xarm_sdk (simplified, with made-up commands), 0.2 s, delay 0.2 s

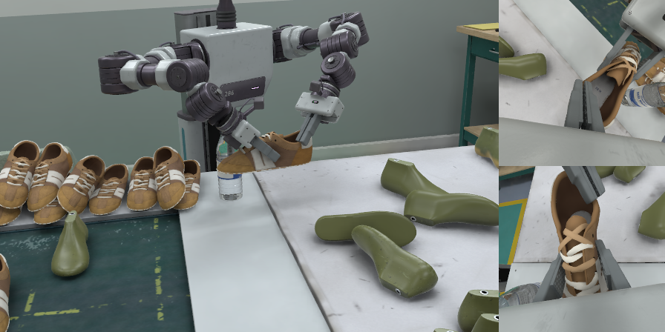R 584 -235 156, 17 70 -69, 97 -25 -2, 46. L 637 -190 183, 15 -70 -69, -98 -21 0, 2. Camera 1683 -1073 644, -77 54 -35, 58 81 -4
right.set_servo_cartesian([584.1, -235.0, 156.0, -178.3, -46.3, 74.1])
right.set_gripper_position(376)
left.set_servo_cartesian([637.5, -190.0, 182.6, -180.0, -46.0, -78.2])
left.set_gripper_position(18)

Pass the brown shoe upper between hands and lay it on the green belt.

right.set_servo_cartesian([583.7, -235.6, 156.1, -178.3, -46.2, 74.1])
right.set_gripper_position(365)
left.set_servo_cartesian([637.6, -189.7, 182.5, -180.0, -45.9, -77.7])
left.set_gripper_position(264)
